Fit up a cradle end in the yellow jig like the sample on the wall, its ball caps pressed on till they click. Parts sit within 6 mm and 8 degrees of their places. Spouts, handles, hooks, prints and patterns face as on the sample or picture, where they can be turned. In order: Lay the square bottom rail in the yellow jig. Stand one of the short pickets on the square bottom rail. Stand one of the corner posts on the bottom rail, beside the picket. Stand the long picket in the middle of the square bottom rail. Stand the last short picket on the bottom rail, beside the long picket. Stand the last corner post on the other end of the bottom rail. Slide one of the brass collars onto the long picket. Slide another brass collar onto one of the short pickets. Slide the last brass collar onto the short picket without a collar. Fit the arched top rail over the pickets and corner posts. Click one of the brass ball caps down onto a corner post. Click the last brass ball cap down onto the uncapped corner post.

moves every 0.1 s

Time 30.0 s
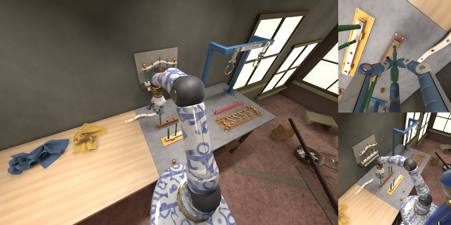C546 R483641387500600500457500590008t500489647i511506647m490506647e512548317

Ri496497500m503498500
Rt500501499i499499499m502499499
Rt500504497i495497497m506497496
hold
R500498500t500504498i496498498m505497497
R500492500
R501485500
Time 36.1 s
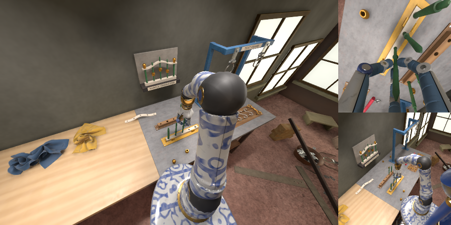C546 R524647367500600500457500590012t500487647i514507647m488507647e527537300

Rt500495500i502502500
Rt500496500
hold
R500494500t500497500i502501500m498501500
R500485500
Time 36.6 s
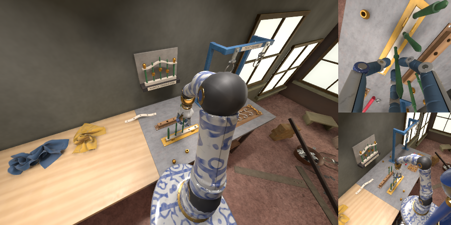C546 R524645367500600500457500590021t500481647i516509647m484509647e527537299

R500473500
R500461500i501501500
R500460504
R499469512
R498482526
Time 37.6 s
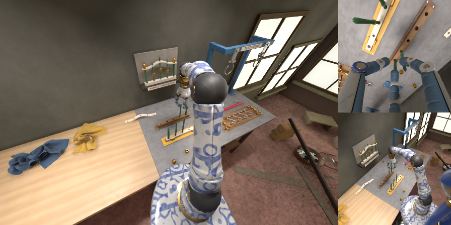C546 R522631396500600499457501590024t500480647i517510647m483510647e526545315

R497523540
R498529524
R499529509
R500526502
R500519500
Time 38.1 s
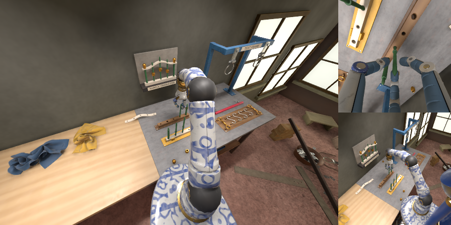C546 R521644405500600500457500590024t500480647i517510647m483510647e525555327

R500509500
hold
hold
hold
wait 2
Rt500503500i497499500m503498500
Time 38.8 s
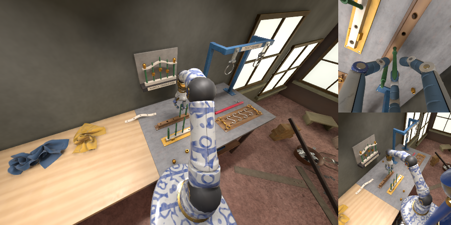C546 R521646405500600500457500590024t500480647i517510647m483510647e525555328

Rt500505500i495497500m505497500
Rt500505500
Rt500505500i495497500m505497500
Rt500505500i495497500m505497500
Rt500505500i495497500m505497500
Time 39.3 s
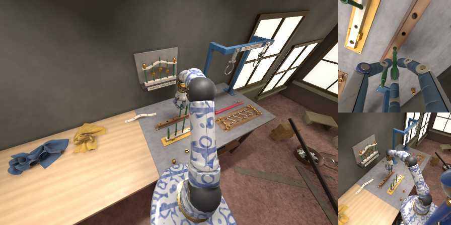C546 R521646405500600500457500590010t500487647i512507647m489506647e525555328

Rt500505500i495497500m506497499
Rt500501499i498499498m503498498
Rt500503498i495497497m506497497
Ri495497496m505497496
R500499500m505497497
R500493500
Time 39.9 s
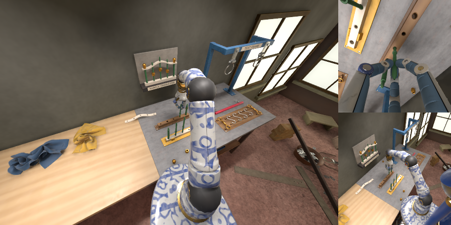C546 R521646405500600500457500590006t500489647i510505647m491505647e525555328

R500487500
R500483499
R501482498
R504484492
R508486484
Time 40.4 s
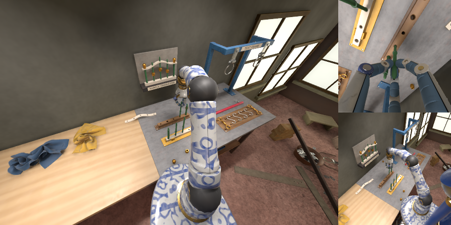C546 R522638404500600500457500590006t500489647i510505646m491505647e526553325

R513488474
R517490466
R520493459
R521496456
R521500459
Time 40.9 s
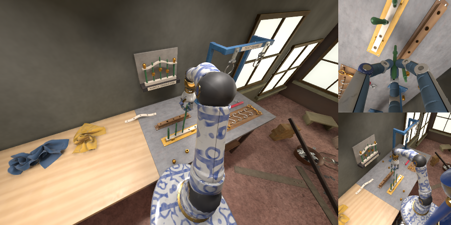C546 R530634386500600501457499590006t500489647i510505646m491505647e529541309

R518504465
R513508473
R509509481
R505509490i496498498
R502507497
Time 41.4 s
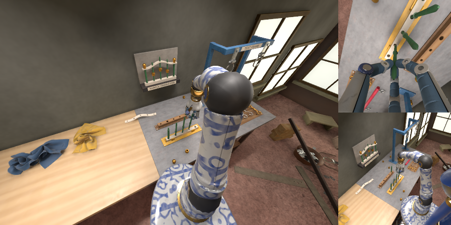C546 R537638373500600501457499590006t500489647i510505646m491505647e530537301

R500504500499500500500
hold
hold
hold
R499502501
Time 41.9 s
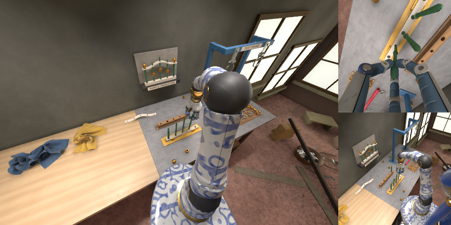C546 R537639373500600500457500590006t500489647i510505646m491505647e531538301

R499505501
R499509501
R500512500
R500513500
R500512500
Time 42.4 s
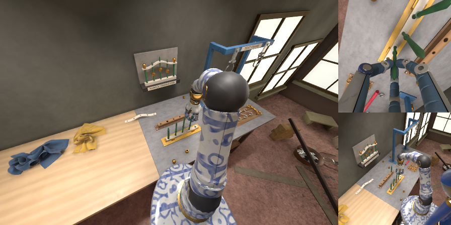C546 R536644374500600500457500590006t500489647i510505646m491505647e531539304

R500507500
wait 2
Rt500502499i498499499m502499499
Rt500501500i499500500m501500500
Rt500499500i501500500m499500500
Rt500498500i502501500m498501500
Rt500497500
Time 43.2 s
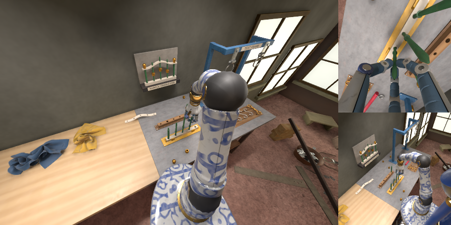C546 R536646374500600500457500590008t500487647i511506647m490506647e531539305

Rt500497500i503502500m497502500
Rt500495500i504503500m495503500
hold
hold
hold
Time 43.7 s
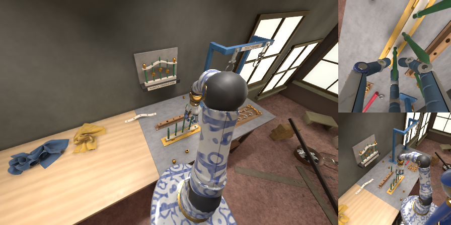C546 R536646374500600500457500590019t500482647i515509647m485509647e531539305

R500495500t500498500i502501500m498501500
R500485500i502501500
R500477502t500496500i504502500m497502500
R500474506
R499478518t500498500i502501500
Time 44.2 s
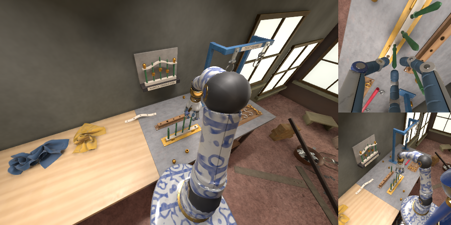C546 R536638375500600500457500590026t500478647i518511647m482510647e530538302

R498485535
R497494550
R496501556
R496508556
R496514554
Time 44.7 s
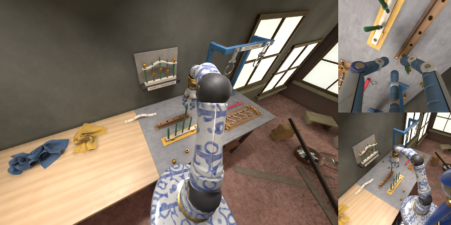C546 R535635398500600499457501590028t500478647i519511647m481511647e531549321

R497521544
R498529527
R499531512
R500528504
R500520501
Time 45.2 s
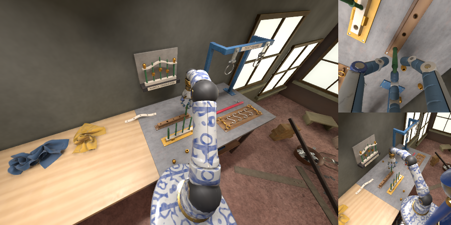C546 R534648411500600499457501590028t500478647i519511647m481511647e531562333

R500510500
hold
hold
hold
Rt500505500i495497500m505497500
hold
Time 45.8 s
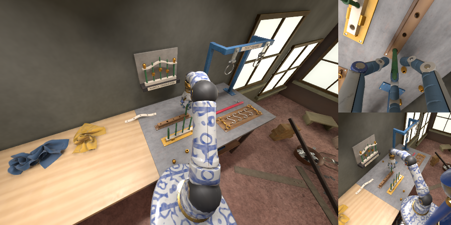C546 R534651411500600500457500590024t500480647i517510647m483510647e531562334

Rt500505500m505497500
Rt500505500i495497500m506497499
Rt500505500i495497500m506497499
Rt500505500i495497500m505497500
Rt500505500i495497500m505497500
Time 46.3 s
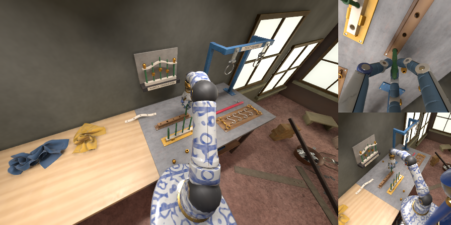C546 R534651411500600500457500590010t500486647i512507648m489506647e531562334

Rt500503499i496498498m504498498
Rt500504497i494497496m505497496
hold
R500497500
R500490500i495497497
R500484499
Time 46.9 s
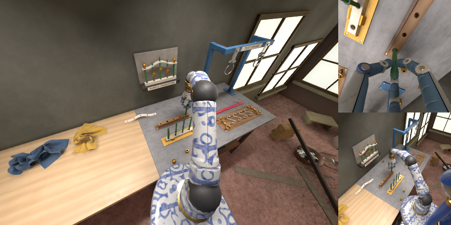C546 R534649411500600500457500590009t500487646i511507647m489506646e531562333

R500481499
R502482496
R506485489
R511488479
R515488469
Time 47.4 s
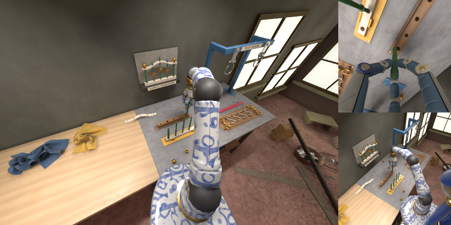C546 R536642406500600500457500590009t500487646i511507647m489506646e531556328

R518491462
R521494457
R521498457
R519502461
R515506468
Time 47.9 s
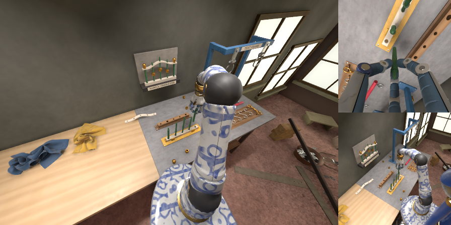C546 R546640386500600501457499590009t500487646i511507647m489506646e534543312

R511508477
R507509486
R503508494
R500506498
hold
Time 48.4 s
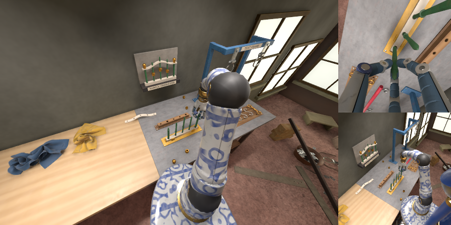C546 R549644379500600500457500590009t500487646i511507647m489506646e535542309

hold
hold
R499501502
R498504502
R499508501
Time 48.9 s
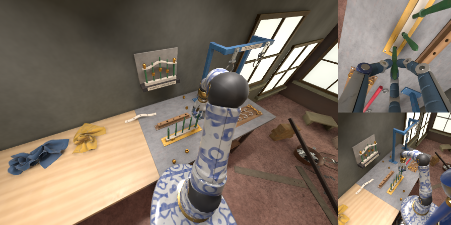C546 R549645380500600500457500590009t500487646i511507647m489506646e535542310

R500511500
R501513500t500503499i496496498m506498498
R500513500
R500508499
hold
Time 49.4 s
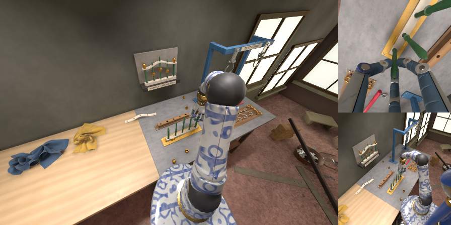C546 R549651380500600500457500590009t500486647i512506647m490506647e536544312

hold
hold
hold
Ri494498497m504498497
hold
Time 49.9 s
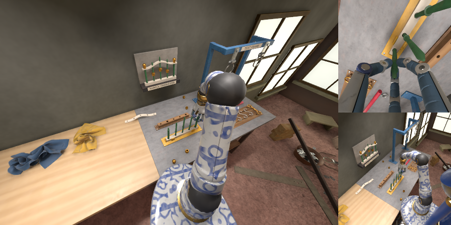C546 R549651380500600500457500590009t500486647i512506647m490506647e536544312

hold
hold
R500500500t500503499i496498498m504498498
Rt500501499i499499499m502499499
Rt500499500i501500500m499500500
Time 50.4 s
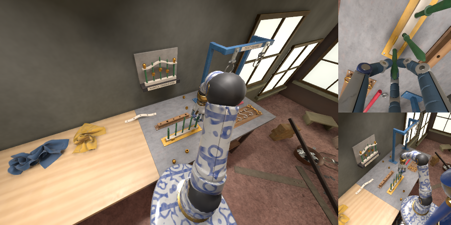C546 R549651380500600500457500590010t500487647i512507647m490506646e536544312

Rt500498500i501501500m499501500
Rt500498500i501501500m498501500
Rt500497500i502501500m498501500
Rt500495500i505503500m495503500
hold
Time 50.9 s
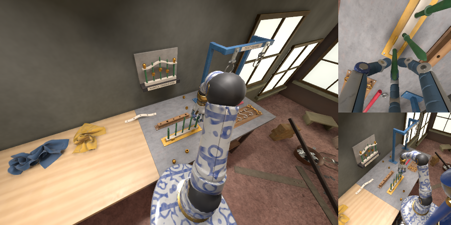C546 R549651380500600500457500590016t500483647i514508647m487508646e536544312

Rm496502500
hold
R500499500t500498500i502501500m497501500
R500490500
R500480500t500498500m498501500
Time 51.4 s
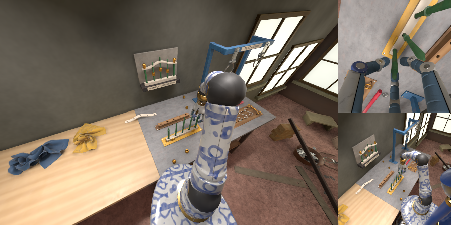C546 R549650380500600500457500590026t500479647i518510647m482510646e536543312

R500473502501503500500t500493500i506503500m494504500
R500473504501507500500i506503500
R500477512502512500500i505503500
R501485518503516500500
R502494522504519500500
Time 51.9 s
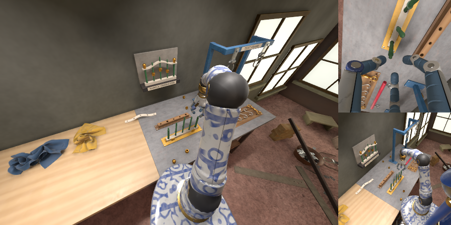C546 R549638384500600503471497596039t500472647i524514647m476514646e534542309

R502500521504520501500
R501503520505519501500
R500506520505519501500
R499507519505519501500
R499508518504520502500
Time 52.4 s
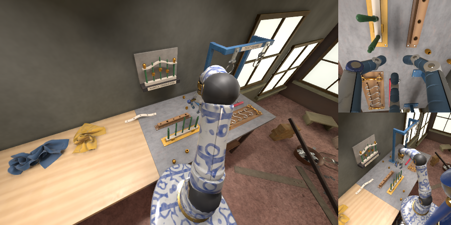C546 R550640395501600510506490599040t500472647i524514647m476514646e533545315

R499508517505520502500
R499509517505519502500
R498509516505519503500
R498509516504519503500
R497508516505519503500
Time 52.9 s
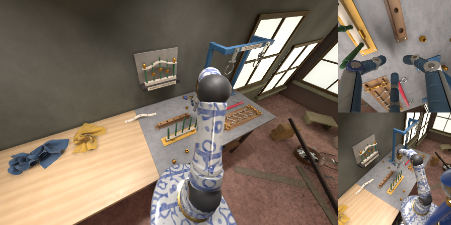C546 R549644404501599517541484590040t500472647i524514647m476514646e531549321

R497509516505519503500
R497509515505519503500
R496510516505519504500
R496509516505518504500
R496510516505518505500
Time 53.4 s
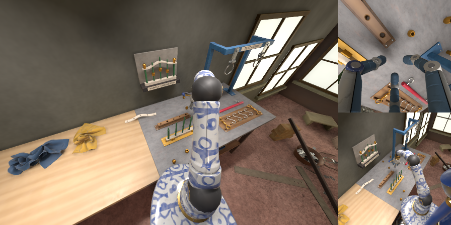C546 R547649413502597524570481569040t500472647i524514647m476514646e528553326

R496510515505519505500
R496510516505519505500
R495510516505518505500
R495511516504518505500
R495511516505518505500
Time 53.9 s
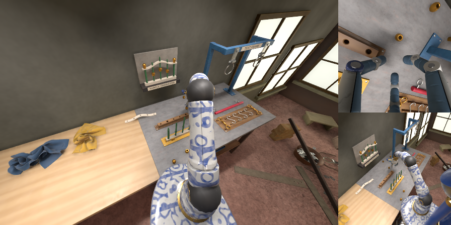C546 R545655421503595530590485540040t500472647i524514647m476514646e525558331

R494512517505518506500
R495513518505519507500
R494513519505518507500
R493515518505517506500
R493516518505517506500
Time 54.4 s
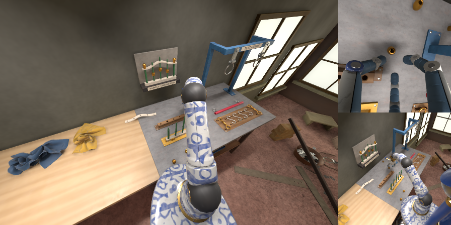C546 R542662430503593537599494508040t500472647i524514647m476514646e522566337

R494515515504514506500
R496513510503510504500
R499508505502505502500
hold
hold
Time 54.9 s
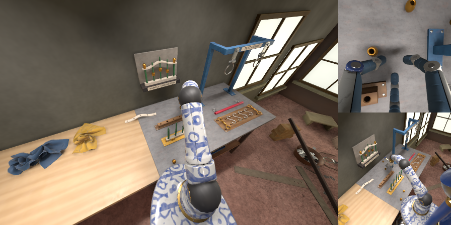C546 R540667435503591540600500492040t500472647i524514647m476514646e520571340

hold
hold
hold
R494497501t500501500i498499499m501499500
R487496502500498500500t500504499i494497498m505497499
R476500503500496500500t500501500i498499500m501499500
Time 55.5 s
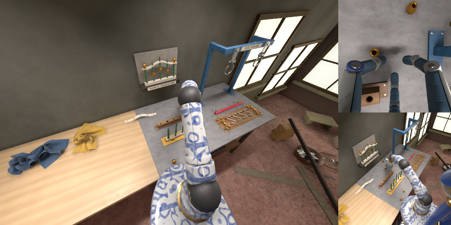C546 R538666436503591541600500493037t500473646i523513646m477513646e519571340

R469507504500494500500t500504499i495497499m504498499
R472515504500494500500t500500501i502501501m499501501
R482519503500496500500
R492520501
R497519500t500499500
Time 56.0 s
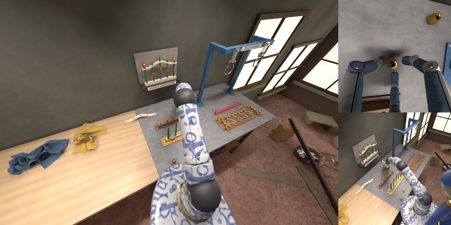C546 R527674437500591540600500501035t500474647i522513646m478513647e515575342

R500512500
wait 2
Rm498500500
Rt500503500i498499500m501499500
Rt500505500i496498500m503497500
Rt500505500m503498501
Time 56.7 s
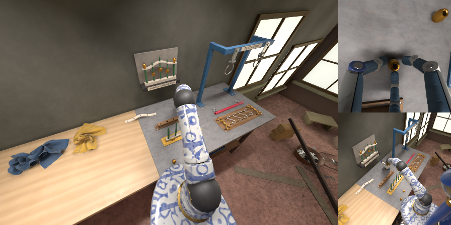C546 R527677437500591541600500501032t500476647i521512647m480512646e515577343

Rt500505500i496497500m503498501
Rt500505500i496497500m504498500
Rt500505500i496497500m504497500
Rt500500499i495498500m505497500
Rt500502499i498499499m502498499
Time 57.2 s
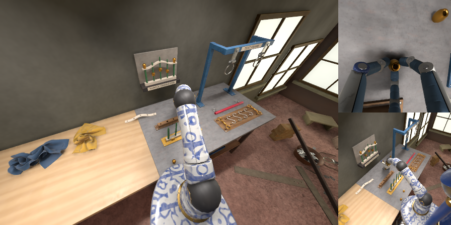C546 R527677437500591541600500501022t500480647i516509647m484510648e515577343

Rt500506497i494497496m506496496
Rt500510496i491495494m510494494
R500499500t500511496i489494495m511494494
R501493497t500510496i490494495
R502487493500499500500m511493494
